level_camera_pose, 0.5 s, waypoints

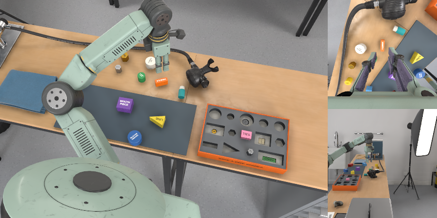R -31 862 633, 1 100 2, 28 2 -96, 31. Camera 1000, -2 89 46, 100 2 0
R492716408501600502528502404031

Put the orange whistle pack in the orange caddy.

R492741408500600499525500403031
